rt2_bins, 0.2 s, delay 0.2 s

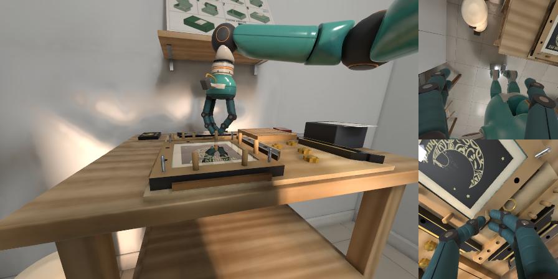R 555 -211 864, 2 7 -100, 82 57 6, 5, tips 0 -13 145, 12 11 147, -12 7 145. L 359 192 1069, 0 0 -100, 0 -100 0, 126, tips 0 75 145, 12 -74 147, -12 -74 147. Base. Camera 178 -35 926, 91 -36 -22, -37 -93 0

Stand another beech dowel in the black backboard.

0 156 142 134 123 130 128 223 128 128 128 128 128 128 128 129 128 128 128 128 128 128 128 0 128 128 128 128 128 128 128 128 128 128 128 128
